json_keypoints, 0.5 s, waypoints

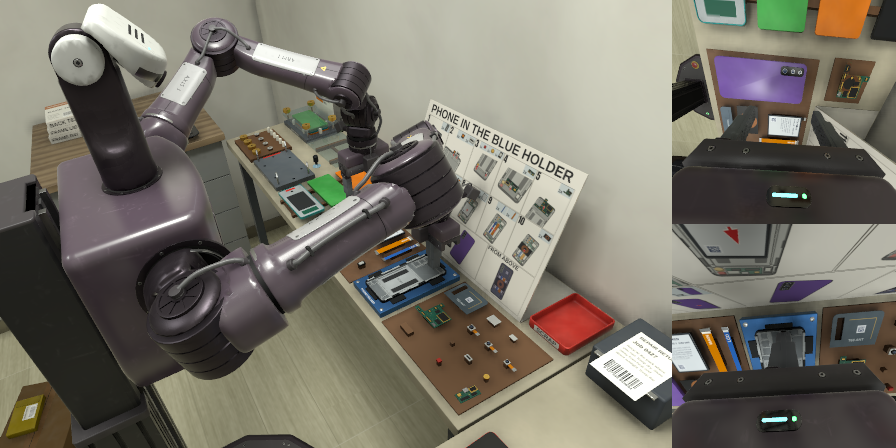R 551 -10 34, 0 0 -100, 0 -100 0, 0. L 527 223 97, -1 0 -100, 100 0 -1, 81. Base. Camera 75 -651 723, 31 75 -58, 88 -45 -11
{"right": {"points": [550.8, -9.3, 153.6, 550.8, 0.1, 33.5, 550.8, -19.9, 33.6]}, "left": {"points": [527.8, 223.1, 216.5, 577.7, 223.0, 96.2, 476.7, 223.1, 96.8]}, "base": [0.0, 0.0, 0.000]}

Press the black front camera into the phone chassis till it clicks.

{"right": {"points": [550.1, -9.4, 138.1, 550.6, 0.1, 18.0, 550.6, -19.9, 18.1]}, "left": {"points": [526.9, 222.8, 216.8, 576.8, 222.8, 96.6, 475.8, 222.9, 97.1]}, "base": [0.1, 0.0, 0.000]}
